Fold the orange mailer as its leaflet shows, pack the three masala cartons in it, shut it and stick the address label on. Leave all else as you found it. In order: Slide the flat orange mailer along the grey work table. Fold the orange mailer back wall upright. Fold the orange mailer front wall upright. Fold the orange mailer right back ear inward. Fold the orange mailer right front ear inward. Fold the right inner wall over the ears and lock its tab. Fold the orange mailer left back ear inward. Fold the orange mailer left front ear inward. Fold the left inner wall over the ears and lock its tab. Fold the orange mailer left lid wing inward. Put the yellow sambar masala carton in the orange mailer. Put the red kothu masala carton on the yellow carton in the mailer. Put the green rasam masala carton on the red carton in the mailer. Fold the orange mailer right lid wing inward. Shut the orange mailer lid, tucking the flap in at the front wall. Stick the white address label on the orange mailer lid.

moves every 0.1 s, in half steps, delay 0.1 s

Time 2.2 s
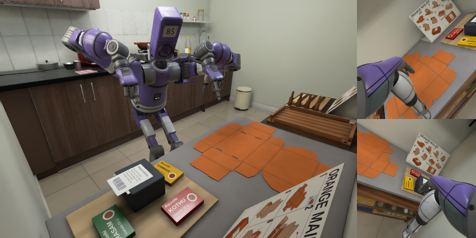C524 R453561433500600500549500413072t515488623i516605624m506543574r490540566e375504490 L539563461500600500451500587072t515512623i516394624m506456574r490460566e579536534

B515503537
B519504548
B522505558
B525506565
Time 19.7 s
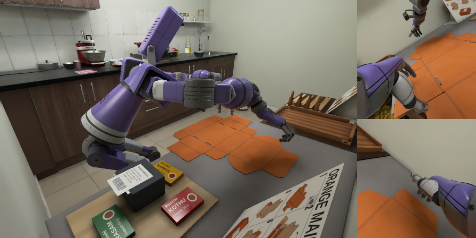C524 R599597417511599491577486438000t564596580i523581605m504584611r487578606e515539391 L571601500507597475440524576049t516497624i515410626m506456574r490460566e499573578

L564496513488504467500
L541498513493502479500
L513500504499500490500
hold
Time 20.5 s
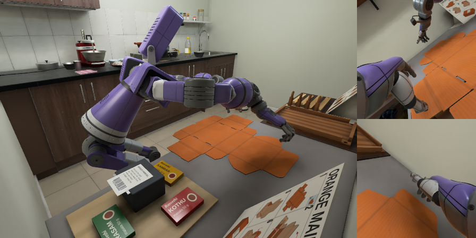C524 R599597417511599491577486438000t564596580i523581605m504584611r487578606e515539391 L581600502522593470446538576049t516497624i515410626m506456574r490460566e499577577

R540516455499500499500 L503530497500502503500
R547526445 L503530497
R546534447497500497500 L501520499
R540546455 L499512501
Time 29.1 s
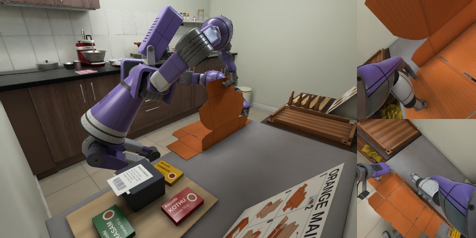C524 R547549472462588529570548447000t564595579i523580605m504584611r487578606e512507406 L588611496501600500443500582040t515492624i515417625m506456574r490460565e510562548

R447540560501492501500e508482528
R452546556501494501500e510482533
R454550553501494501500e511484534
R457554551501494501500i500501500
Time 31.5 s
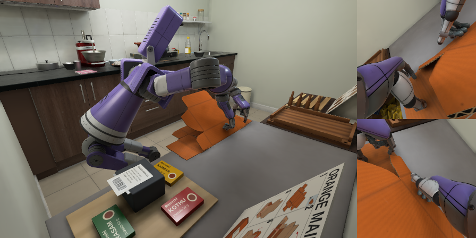C524 R552604466462590522579544457000t564595579i523578603m505578607r487578606e521527401 L588611496501600500443500582040t515492624i515417625m506456574r490460565e510562549

Ri500506504m500514508
Ri500507504m500514508
Rm500515508
R494524503503498509500i500506504m500516508
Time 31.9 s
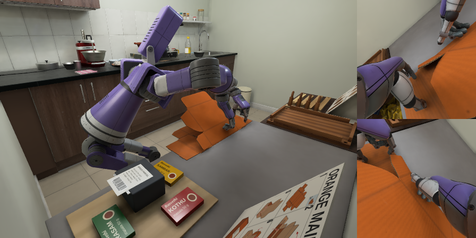C524 R552604466462590522579544457000t564595579i523579604m505580608r487578606e521527401 L588611496501600500443500582040t515492624i515417625m506456574r490460565e510562549

R494532503503498511500m500517508
R493538501504498513500
R493538501504498513500
Rm501518507
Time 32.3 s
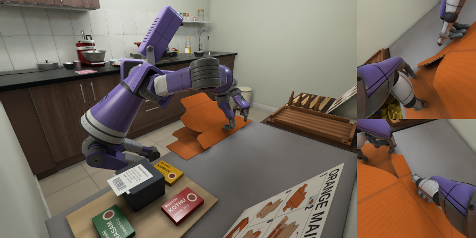C524 R552605466461589522579545458000t564595579i523579605m505580609r487578606e521527401 L588611496501600500443500582040t515491624i515416625m506456574r490460565e510562549

Ri501507503
Rm501519507
Ri501508504
Rm500519507
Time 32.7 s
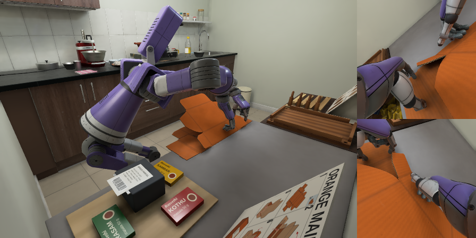C524 R552605466461589522579545458000t564595579i523579604m505581608r487578606e522527401 L588611496501600500443500582040t515491624i515416625m506456574r490460565e510562549

Rm500519507
Ri500508504m500519507
Rm500519507
Ri500509504
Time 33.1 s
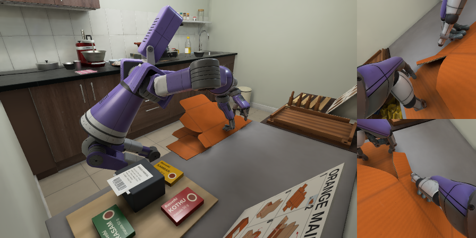C524 R552605466461589522579545458000t564595579i523580604m505582608r487578606e522527401 L588611496501600500443500582040t515491624i515416625m506456574r490460565e510562549

hold
Rm500518507
hold
hold
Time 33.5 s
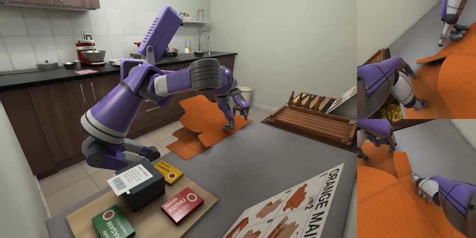C524 R551605467460589522579545458000t564595579i523580605m505583608r487578606e522527401 L588611496501600500443500582040t515491624i515416625m506456574r490460565e510562549

hold
R493530499503500514500m499517507
R493532499
R493532499503500514500
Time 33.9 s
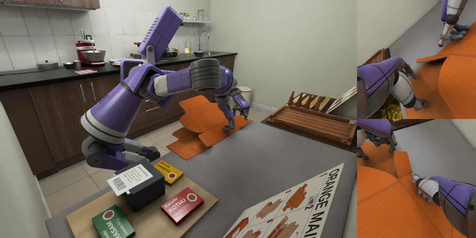C524 R551606466459589522578546458000t564595579i523581605m505584608r487578606e522528401 L588611496501600500443500582040t515491624i515416625m506456574r490460565e510562549

hold
hold
Rm499516507
Rm499515507
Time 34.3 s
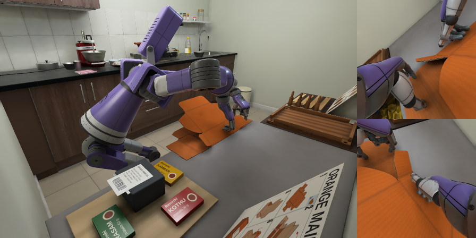C524 R551606467459588522578547459000t564595579i523581605m505583608r487578606e522528401 L588611496501600500443500582040t515491624i515416625m506456574r490460565e510562549

hold
hold
Rm499515508
Rm499514508
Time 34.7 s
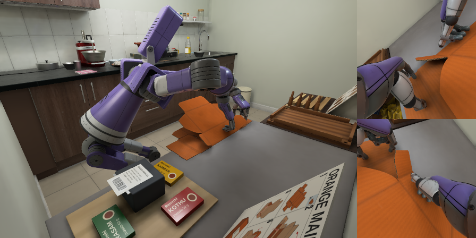C524 R551606467459588522578547459000t564595579i523581605m505583608r487578606e522528401 L588611496501600500443500582040t515491624i515416625m506456574r490460565e510562549

hold
hold
Ri500507503
hold
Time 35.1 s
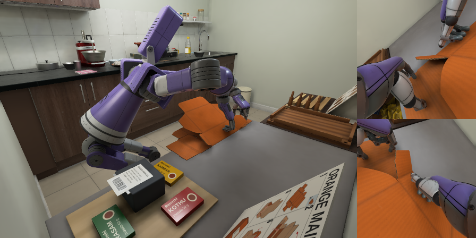C524 R551606467459588522578547459000t564595579i523581605m505583609r487578606e522528401 L588611496501600500443500582040t515491624i515416625m506456574r490460565e510562549

Ri500506503
hold
hold
Rm499514507
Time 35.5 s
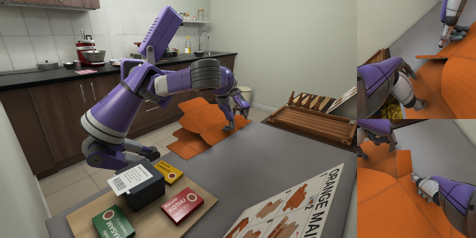C524 R551606467459588522578547459000t564595579i523581606m505583609r487578606e522528401 L588611496501600500443500582040t515491624i515416625m506456574r490460565e510562549

Ri500505502
hold
hold
hold
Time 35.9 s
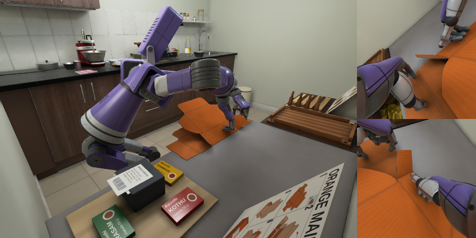C524 R551606467458588522578547459000t564595579i523582606m505583609r487578606e522528401 L588611496501600500443500582040t515491624i515416625m506456574r490460565e510562549

Ri501504501
hold
Ri501503501
Ri500502501
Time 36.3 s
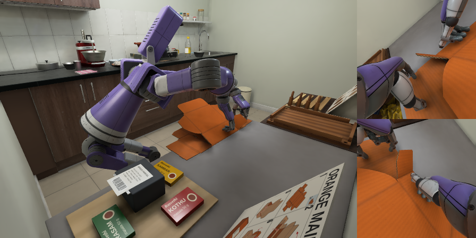C524 R551606467458588522578547459000t564595579i523583606m505583609r487578606e522528401 L588611496501600500443500582040t515491624i515416625m506456574r490460565e510562549

Ri500501501
Rm499513507
Ri500500501
hold
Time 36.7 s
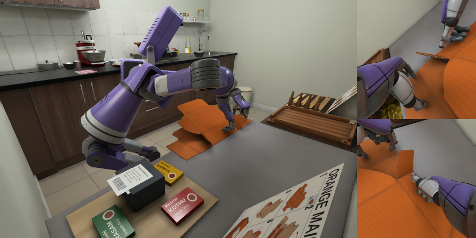C524 R551606467458588522578547459000t564595579i523583606m505583609r487578606e522528401 L588611496501600500443500582040t515491624i515416625m506456574r490460565e510562549

Ri500499500
Rm498514507
hold
Ri500499499
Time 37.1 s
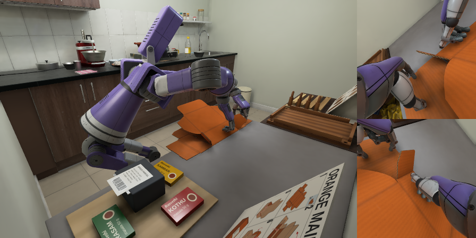C524 R551607467458588522578547459000t564595579i523582606m505582609r487578606e522528401 L588611496501600500443500582040t515491624i515416625m506456574r490460565e510562549

Ri500499499
hold
hold
R493500496501504510500
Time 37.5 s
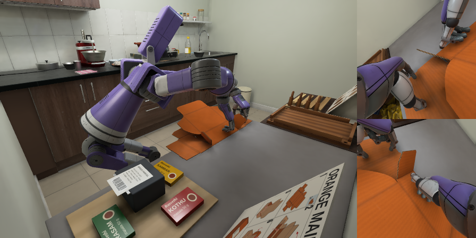C524 R551607467458588522578548459000t564595579i523581605m505583609r487578606e522528401 L588611496501600500443500582040t515491624i515416625m506456574r490460565e510562549

R492476497
R484462513
R476454530501502504500m499503501
R471438539m500497500
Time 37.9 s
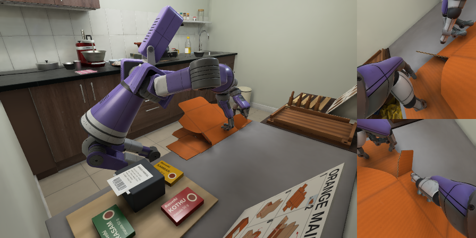C524 R549601467456587523576550458000t564595579i523581605m503596616r487578606e521526401 L588611496501600500443500582040t515492624i515417625m506456574r490460565e510562549

R473422538m501494499e493462516
R481408530m501493499e487464510
R493400518503500503500m501493498
R501394507m501493497
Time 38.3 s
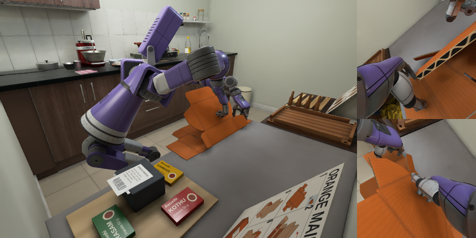C524 R543582475456587523575550457000t564595579i523581605m504590615r487578606e518516404 L588611496501600500443500582040t515492624i515417625m506456574r490460565e510562549

R510400496m501495497
R517422489
R521438485500498503500
R523450483
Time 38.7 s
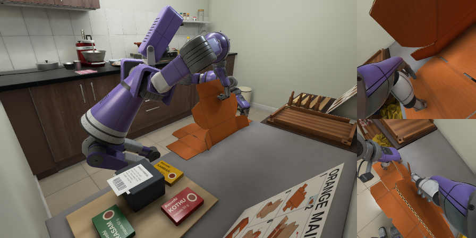C524 R544562474455586524575551458000t564595579i523581605m505584611r487578606e514511405 L588611496501600500443500582040t515492624i515417625m506456574r490460565e510562549

R523452483i500499500
R524456479497500497500
R527458473494500491500
R528462472493500490500
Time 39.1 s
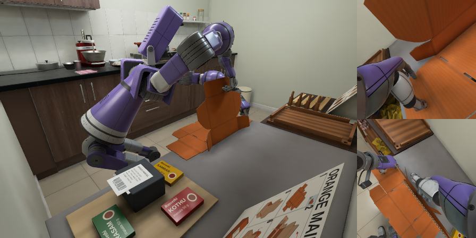C524 R548552470456587523576550458000t564595579i523580605m505584611r487578606e512509405 L588611496501600500443500582040t515492624i515417625m506456574r490460565e510562549

R530458473493500487500
R531446475489500483500e491486506
R528436475487500479500
R518460485
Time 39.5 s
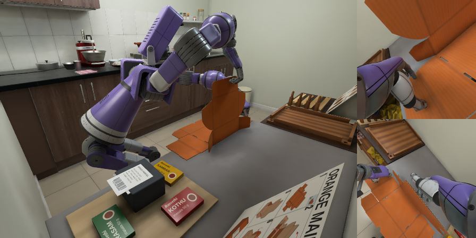C524 R554541464467593517581538455000t564595579i523580605m505584611r487578606e510506406 L588611496501600500443500582040t515492624i515417625m506456574r490460565e510562549

R509488494496500496500
hold
hold
R504502501
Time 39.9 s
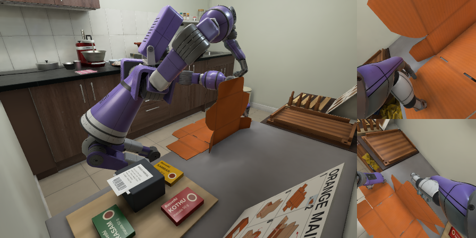C524 R556537462470594515582533454000t564595579i523580605m505584611r487578606e509505406 L588611496501600500443500582040t515492624i515417625m506456574r490460565e510562549

hold
R499502504 L500530503
R473498521 L500512503
R446492536 L496492507t500501500i500498499
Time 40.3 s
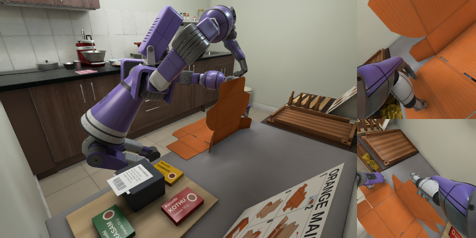C524 R555537463470594515582533454000t564595579i523580605m505584611r487578606e508504407 L588611496500600500443500582041t515492624i515417625m506456574r490460565e510562549

R430490543 L483468520t501489500i501508498m500500498r500500499
R435490539 L469446534t501476498i502523496m500500497r500500497
R459494527 L462442541t500504500i500496498m500500501r500500502
L477468525t500509496i499493491
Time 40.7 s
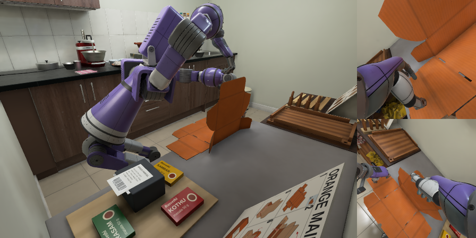C524 R541535471471595515582533454000t564595579i523580605m505584611r487578606e504499409 L583603501500600501443500582022t516480624i516429622m506456571r490460563e508558562

Lt500508489i500494485r500500503
L500500497t500496483i499498492
Lt499496489i500502493
Lt500497492
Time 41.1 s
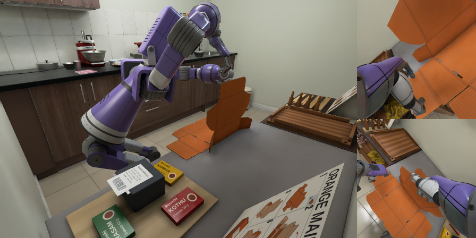C524 R541535472470594515582533454000t564595579i523580605m505584611r487578606e505499409 L582600503500600501443499582033t516486612i515420611m506456574r490460566e508558563

Lt500495500i501508497m500500499r500500499
R500500500 L500500500t500500499i500500499m500500501r500499500
R497500500 L494486506t500500499m500500501r499500500
R496498499 L487470513499500499500r500500501
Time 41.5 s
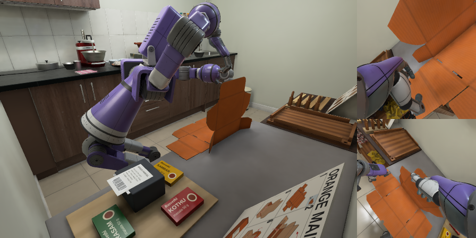C524 R541535472470594515582533454000t564595579i523580605m505584611r487578606e505499409 L582600503500600501443499582027t516483609i516425608m506456574r490460566e508558563

L487472513
Lm500500499
hold
hold
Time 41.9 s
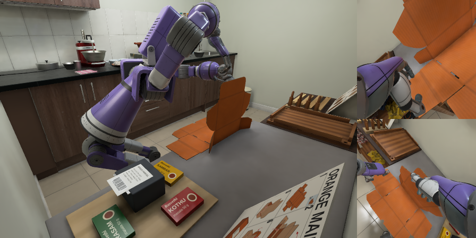C524 R540534472470594515582533454000t564595579i523580605m505584611r487578606e504499409 L580595505501600500443500582030t516484607i516421608m506456574r490460566e507556567

hold
Rt505495504i499502504m500497499
Rt512469521i497509514m500488496r500492497
Rt500438538i494518518m500469482r501475486
Rt466414541i494518514m501465470r502466475
